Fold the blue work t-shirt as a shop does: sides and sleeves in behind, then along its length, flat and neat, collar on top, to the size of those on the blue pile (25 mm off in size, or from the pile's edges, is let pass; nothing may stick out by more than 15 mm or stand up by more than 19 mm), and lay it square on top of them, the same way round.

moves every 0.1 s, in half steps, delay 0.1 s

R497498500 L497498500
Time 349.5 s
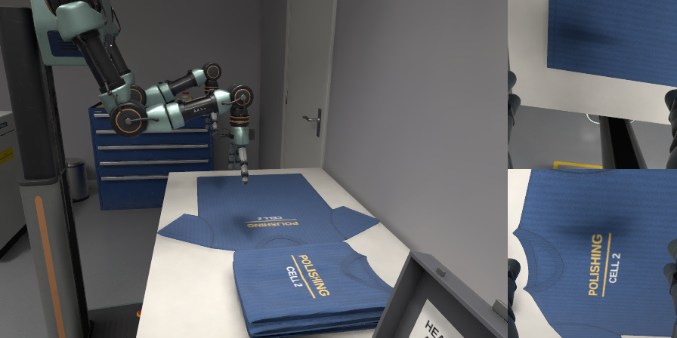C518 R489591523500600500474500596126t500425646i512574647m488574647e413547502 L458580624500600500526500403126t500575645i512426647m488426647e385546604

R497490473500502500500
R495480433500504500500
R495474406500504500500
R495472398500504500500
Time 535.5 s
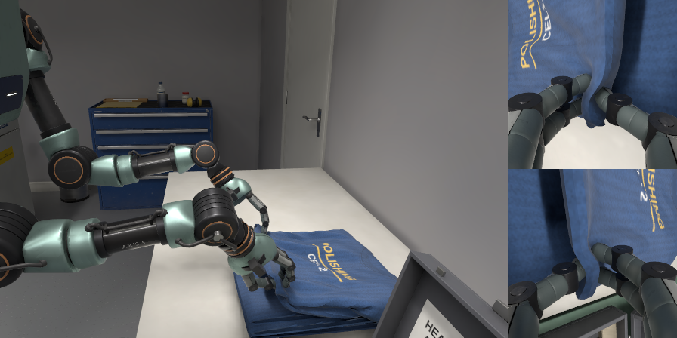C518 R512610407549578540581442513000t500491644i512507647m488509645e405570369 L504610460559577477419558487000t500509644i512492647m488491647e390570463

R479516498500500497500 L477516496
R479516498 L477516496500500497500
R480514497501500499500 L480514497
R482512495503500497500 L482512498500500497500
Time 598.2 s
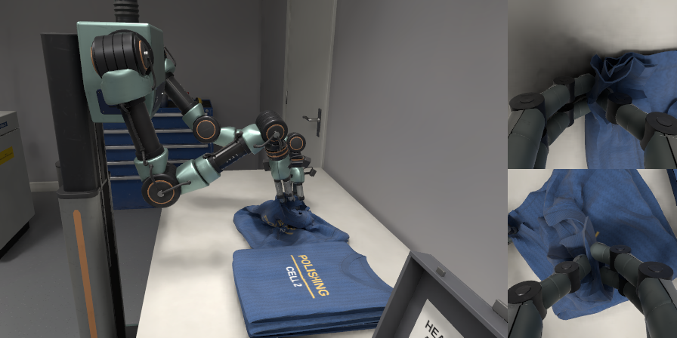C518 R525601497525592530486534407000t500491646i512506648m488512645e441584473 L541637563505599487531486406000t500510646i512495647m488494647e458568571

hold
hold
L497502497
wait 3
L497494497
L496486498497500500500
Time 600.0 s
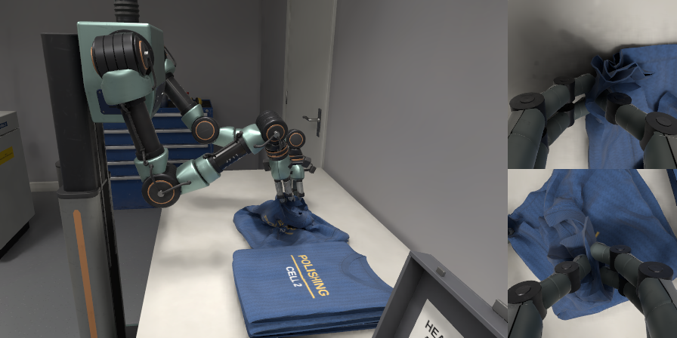C518 R525601497525592530486534407000t500491646i512506648m488512645e441584473 L540633562506599485531484406000t500509646i512495647m488494647e457569571

hold
L499498501
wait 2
R497490500e503492500 L497490500e504490502
R497478500e503480500 L497478500e504478502
R499466501e503466500 L497466500e504464502
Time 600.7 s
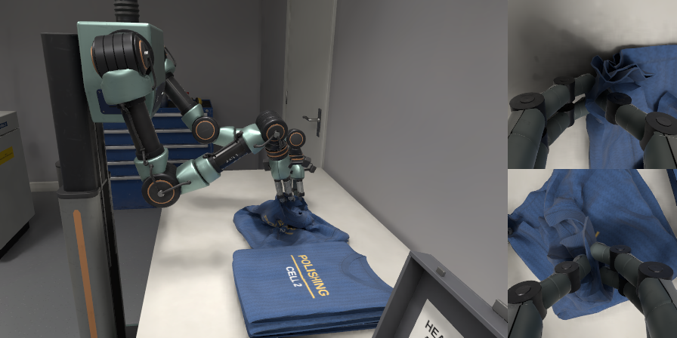C518 R525600497525592530486534407000t500491646i512506648m488512645e441584473 L540632562505599485531484406000t500509646i512495647m488494647e457568571

R497456500e504460499 L497456500e504458502
R497446500e508456500 L497446500e503456500
R497448500e508458500 L497448500e503458500
R499454501e506458500 L499454501e504456502
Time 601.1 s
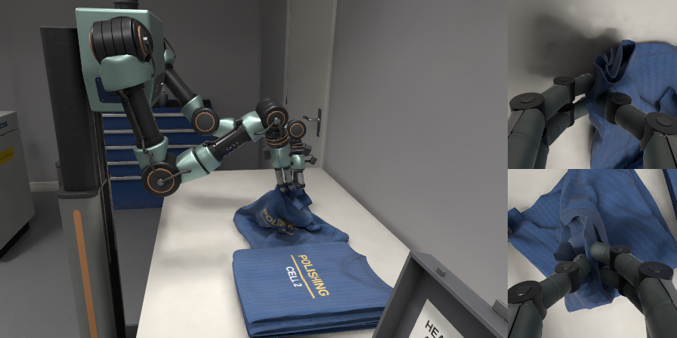C518 R525591497525592530486534407000t500491646i512506648m488512645e441576473 L540623562506599485531484406000t500509646i512495647m488494647e457560571

R499458501e503458500 L499458501e504456502
R497458500e503458500 L497458500e504456502
R497458500e501458499 L497458500e504456502
R497456500e501458499 L497456500e504456502
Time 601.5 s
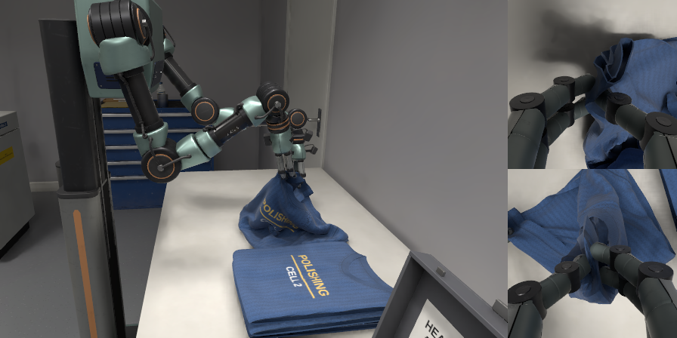C518 R525582497525592530486534407000t500491646i512506648m488512645e441567473 L540614562506599485531484406000t500509646i512495647m488494647e457551571

R497456500e504458499 L497454500e504456502
R497456500e504458499 L497456500e504456502
R499458501e503458500 L499458501e504456502
R499458501e503458500 L499460501e504456502
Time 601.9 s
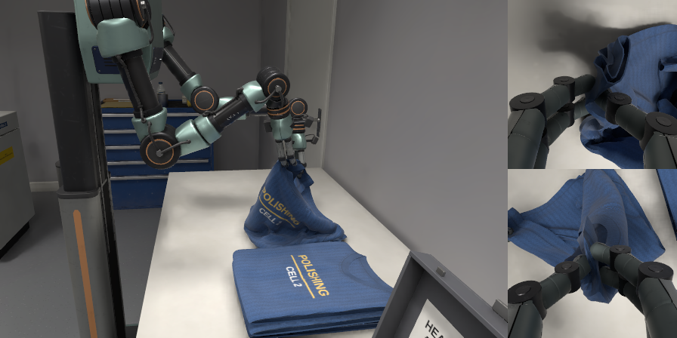C518 R525572497525592530486534407000t500491646i512506648m488512645e441557473 L540605562506599485531484406000t500509646i512495647m488494647e457542570

R497462500e501460499 L497460500e504456502
R497468500e497458497 L497466500e504456502
R497482500e497472497 L497482500e504470504
hold
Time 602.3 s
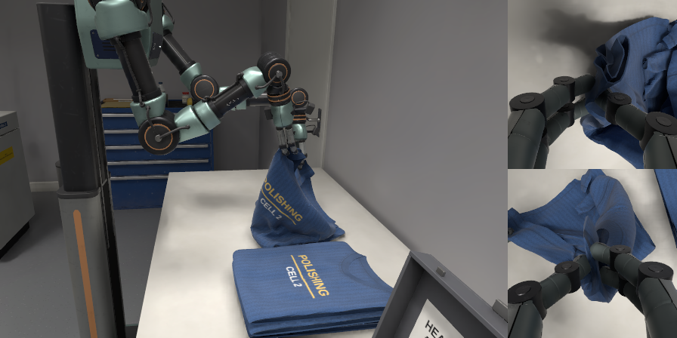C518 R525565497525592530486534407000t500491646i512506648m488512645e441549473 L540597562506599485531484406000t500509646i512495647m488494647e457533571

hold
hold
hold
hold
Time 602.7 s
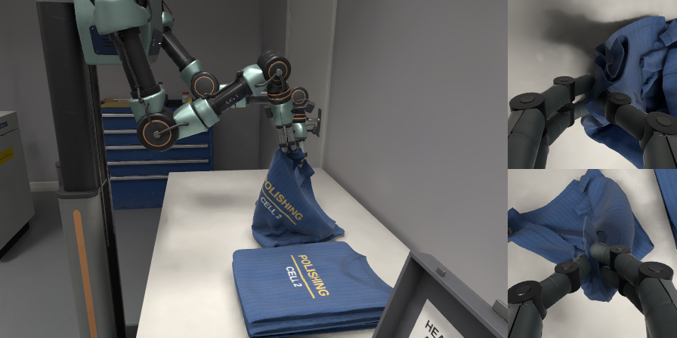C518 R526564497525592530486534407000t500491646i512506648m488512645e441547473 L541596562506599485531484406000t500509646i512495647m488494647e457532571

hold
hold
L497496500
hold
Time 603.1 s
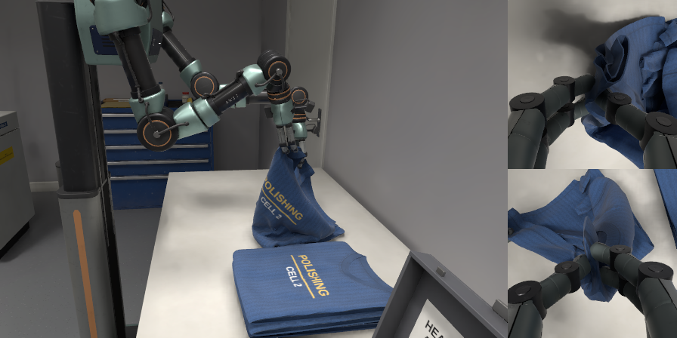C518 R525564497525592530486534407000t500491646i512506648m488512645e441547473 L540596562506599485531484406000t500509646i512495647m488494647e457532571

hold
hold
hold
hold
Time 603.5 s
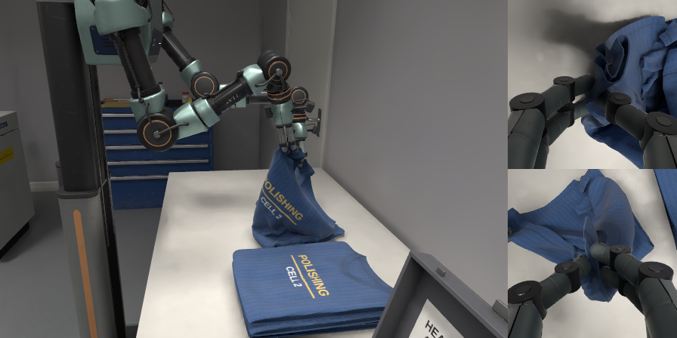C518 R526564497525592530486534407000t500491646i512506648m488512645e441547473 L541596562506599485531484406000t500509646i512495647m488494647e457532571

hold
hold
R504498493500510503500 L491482514500490500500
R510500485500520506500 L484466526500478497500
R510500482500524506500 L481464532500474497500
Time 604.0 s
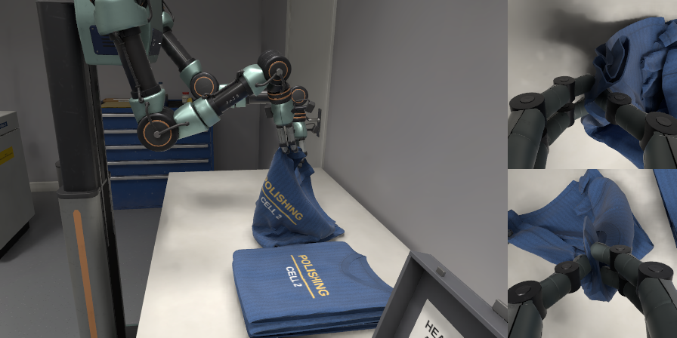C518 R526564497525592530483534408000t500491646i512506648m488512645e441547472 L540595563506599485534484407000t500509646i512495647m488494647e457532571

R512498483500524506500 L482464533501474499500
R513500482500524506500 L485464533501474499500
R513502482500524506500 L483468532500474497500
R512502481500524506500 L485468533500474497500
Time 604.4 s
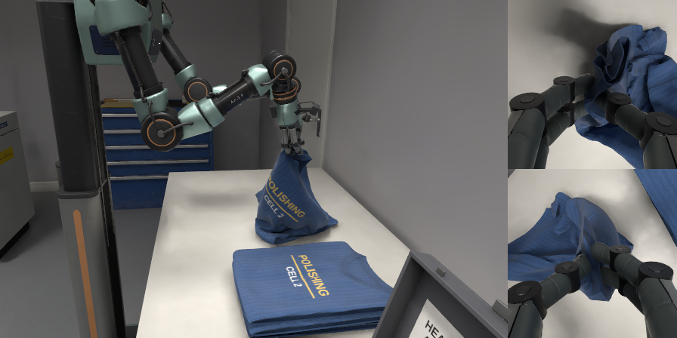C518 R529565493525593525465533412000t500491646i512506648m488512645e444547470 L537587570511599487552484416000t500509646i512495647m488495647e451537572

R512500481500524506500 L483470535501474499500
R511500479498522504500 L485472533501474499500
R511502479498522504500 L483476535501474499500t500472483
R512502481498522504500 L483476535500474497500
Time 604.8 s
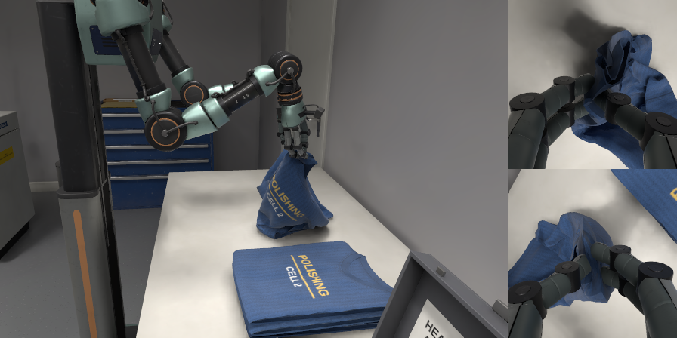C518 R533565488526595520449531420000t500492646i512506648m488512645e447546467 L534581578515598491567483428000t500509646i512495647m488495647e447539575

R510500482500520503500 L485478533500476497500
R509502480499520501500 L486480535500478497500
R511504479497520503500 L485480536500478497500
R511502479497520503500 L483478538500476497500
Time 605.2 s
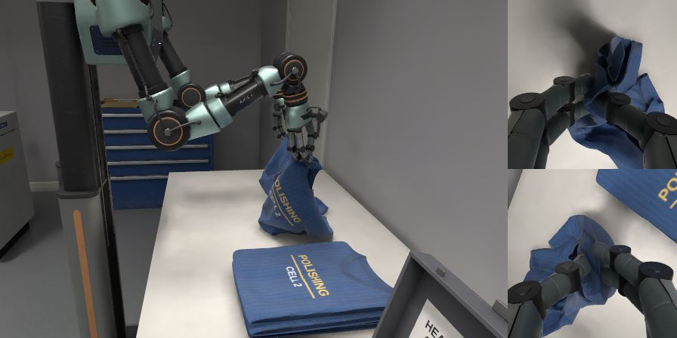C518 R535566484526595515436529429000t500492646i512506648m488512645e449546465 L531577585519598494579481441000t500509646i512495647m488495647e444541579

R511502479499520501500 L483480538500476497500
R509504478499520501500 L486482538500478497500
R509502478499518501500 L486484538500478497500
R511502476499518501500 L485484539500476497500
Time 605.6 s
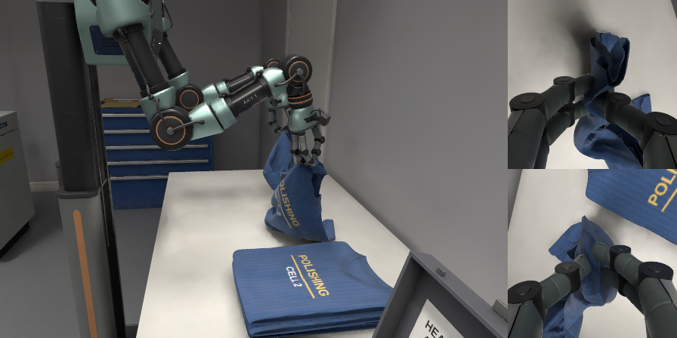C518 R539568478526596509424526440000t500492646i512506648m488512645e452545462 L528572595522598498588479458000t500509645i512495647m488495647e440543587

R511504476497520503500 L483486538500476497500
R509504478497520503500 L485488536500478497500
R508504479499518501500 L487490536500478497500
R503500486500510500500 L491492522
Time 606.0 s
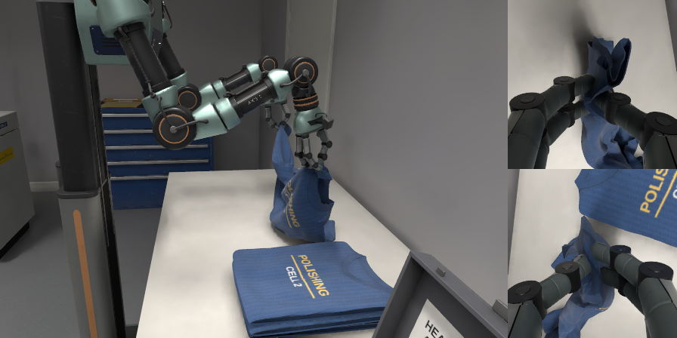C518 R541569473525597504416524451000t500492646i512506648m488512645e454544460 L525570603524597502594477474000t500509645i512495647m488495647e437543594

L496496507501496499500
hold
hold
hold
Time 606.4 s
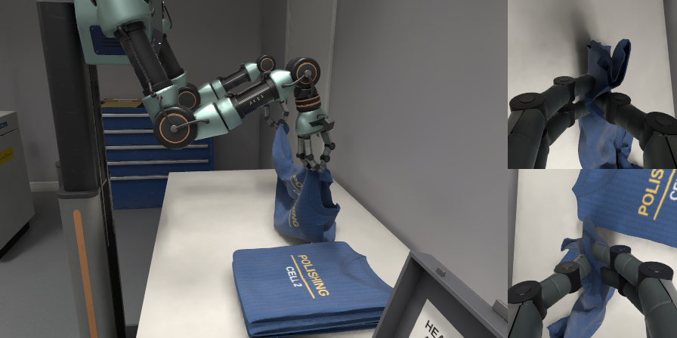C518 R542569472525597503415524454000t500492646i512506648m488512645e454543459 L525569605525597503595477478000t500509645i512495647m488495647e437543594

hold
hold
hold
L497496500
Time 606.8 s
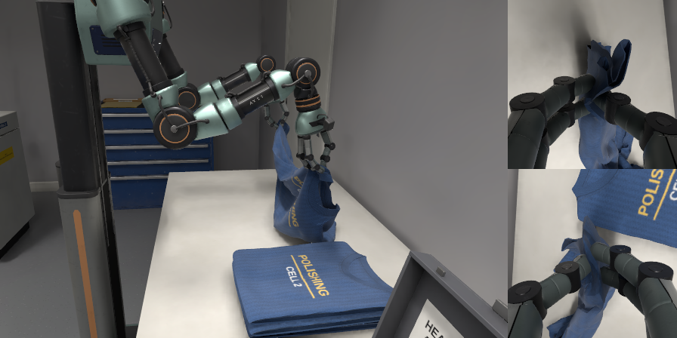C518 R542569472525597503415524454000t500492646i512506648m488512645e454544459 L525569605525597503595477478000t500509645i512495647m488495647e437543594

hold
hold
L497498500 B499500500
B496502500
